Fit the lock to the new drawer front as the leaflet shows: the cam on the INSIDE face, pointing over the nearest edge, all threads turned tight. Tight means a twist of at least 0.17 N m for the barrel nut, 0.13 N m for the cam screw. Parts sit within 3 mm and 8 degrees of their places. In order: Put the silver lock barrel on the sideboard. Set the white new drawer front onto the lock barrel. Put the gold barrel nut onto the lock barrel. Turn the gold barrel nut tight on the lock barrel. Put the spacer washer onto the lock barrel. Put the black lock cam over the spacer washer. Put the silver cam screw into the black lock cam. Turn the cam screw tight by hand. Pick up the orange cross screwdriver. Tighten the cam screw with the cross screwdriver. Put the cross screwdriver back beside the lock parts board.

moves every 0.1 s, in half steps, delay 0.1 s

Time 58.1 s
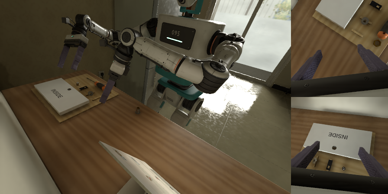C534 R404578414481575437417522551113e447557518 L460588379459591494490502599103e554542351

R426516488496498492505 L378478504516442533510
R440522488497498493500 L381482503517446536500
R455526488499500494500 L390488504518450534504
R474534489 L414508501515462527500
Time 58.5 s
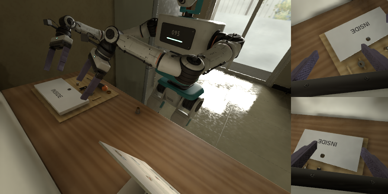C534 R387583411489574434418531548127e445556505 L431584380443580482447481582128e537543368

R487540491 L442526499509478518500
R495538494500500500500 L468540497504490512500
R498530496 L485542497
R501518498 L495528497499500502500
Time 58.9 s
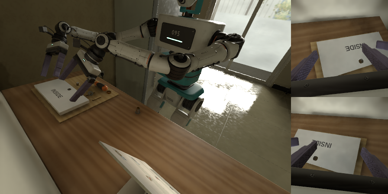C534 R384591409490574434418532548127e445558502 L420590380437574478438469572128e534547375

L498510499
hold
hold
R494504505500500500495 L508504496500500500495
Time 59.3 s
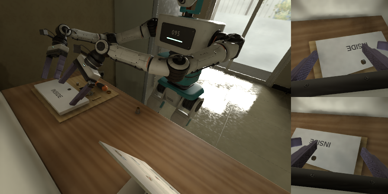C534 R384592409490574434418532548127e446558503 L419592380437574478438469572128e534547375

R489508509 L514508490
R487508508 L515510486
R489508509 L514510487500500500495
R488508511499502502495 L515510489
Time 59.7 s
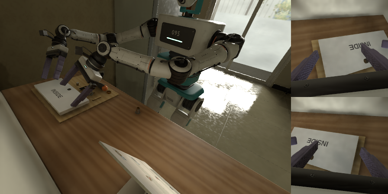C534 R383594410490574434418532548122e446558502 L422593378437574477438469572123e536549372

R488510511 L515510489500500500495
R489512509500500500495 L515510489
R490514508 L512510489500500500495
R494518505500500500495 L508516491
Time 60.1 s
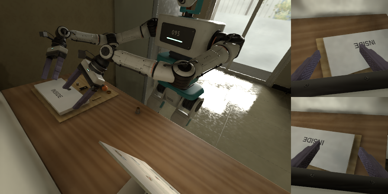C534 R380596412489574433418531548112e446559503 L425596375437574477438469572113e539551369

R499520502 L504522498500500500495
R503518495500500500495 L498522503
R507512493 L494514505500500500495
R512504494500498500495 L490506510502502501500
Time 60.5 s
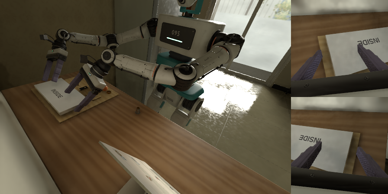C534 R380600412489574433418532548102e446560502 L426600375437574477438469572098e540553369

R515498493499498497500 L489500512503502502495
R515496493498496496495 L489496512503502502500
R514496490495496497500 L492496512502504504495
R512498494497498498495 L493496510502504504500
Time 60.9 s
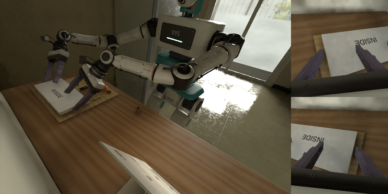C534 R382600411492573433418533546092e446560502 L424600377436574479439467572093e539553370

R512498494498496496500 L492496512502504504495
R512496489498496496495
L490494518502504504495
R513496485497498498495 L490494518
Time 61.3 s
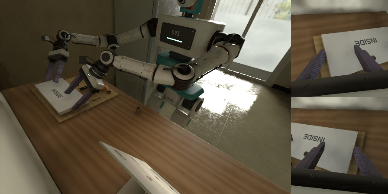C534 R382600412492573432418534546085e446560503 L424600376435573479440467573081e540553370

L489492519504504505495
R516496484495496497495
L487490523505504506495
R519496484496494495495 L487490523
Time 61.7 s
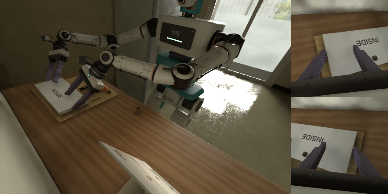C534 R382600412491574433418533547078e447560503 L424601376436574479439468572078e540553370

L486490524505506506495
R519496479495496494495 L486488524
R519482479 L486474527504506508500
R522464479 L485456529
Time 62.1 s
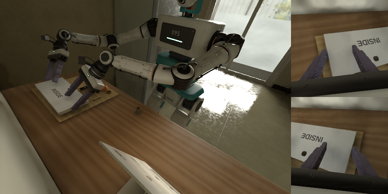C534 R382599412491574434418532547073e446560503 L424600375437574478438468572073e539553370

R521454480 L483448527
R522458479 L483450527
R520470478 L485464529
hold
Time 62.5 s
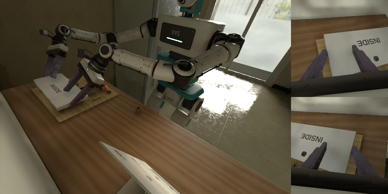C534 R382592412490574434418532548073e445557504 L424593375437574478438469572073e539550369

hold
R522496479 L485490526
hold
R543496474 L504490522
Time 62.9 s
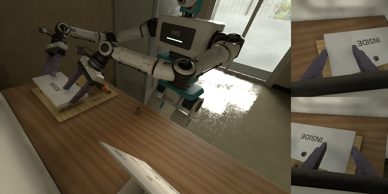C534 R381591412490574434418532548073e445557504 L424592375437574478438469572073e539549369

R566496468 L529488515
R589494462492492494500 L554488510
R604492458 L569488506
R613494456e516530519 L575490503
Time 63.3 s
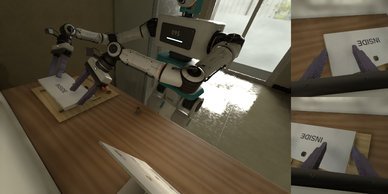C534 R392591410490574433418532547073e446559508 L435591373437574478438469572073e545551362

R616496456 L578488503505504506500
R616496456 L579490501e572508452
R616496456492492490500 L578490500
R618498455 L578492500
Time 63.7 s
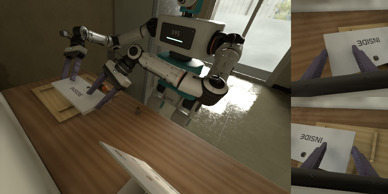C534 R412590404490574433417531547073e449563513 L455591368437574477437469572073e561554350

R618500455495492489500 L578492500508506506500
R618498455 L577494497509506504500
R618498455495492489500 L577494495509506504500
R618500455496492488500 L576496496509506504500
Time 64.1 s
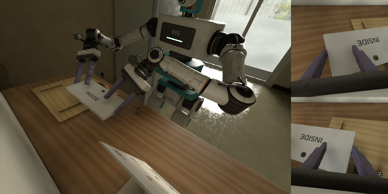C534 R431591399491575434418532547073e451566513 L475591363438575478437469571073e578555342

R617500454496494488500 L574494495509506504500e594488480
R618498455497494486500 L575496493511506502500
R618498455497492486500 L575496493512506504500
R618498455498492489500 L575498493512506504500
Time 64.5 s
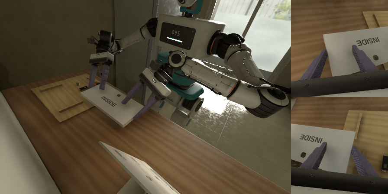C534 R453592392495577437419534548073e452571503 L497592356441578481435469569073e604551337

R617500457498494489500 L571498493511506505500
R603500460497494486500 L558500497511506505500
R587504465497494486500 L541502504509506504500
R563512473496494488500 L518510510511506502500
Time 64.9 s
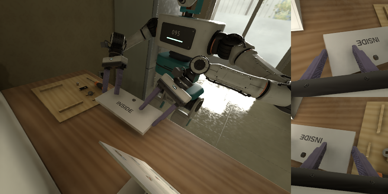C534 R470594387497580440420534550073e455574492 L514593351443581483434468568073e623546339

R542518478496494488500 L497518515512506504500
R531514483 L486514520
hold
hold
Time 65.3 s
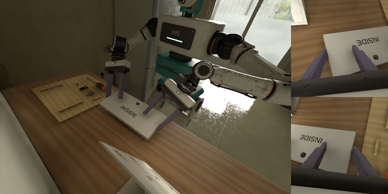C534 R472597386498581442421534550073e456575490 L516597351445582485434468568073e625546340

hold
hold
R526498487 L480498522505506511500
R528502488490496493500 L480504522504508512500
R528504490489498495500 L480506522505510513500
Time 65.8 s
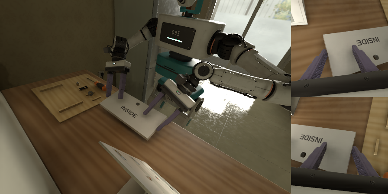C534 R472598386498581442421534550073e456575491 L516598351445582485434468568073e625546340

R530504489489498495500 L481504521505508513500
R528502488 L481502521
R526500487 L481500524506506509500
L480498522
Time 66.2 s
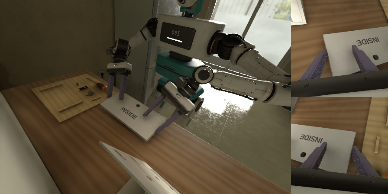C534 R472600387496580440421534551073e457577493 L516600350443581485436468570073e627547341

R525496485
R526496487 L483496525
hold
R528494488 L485494526
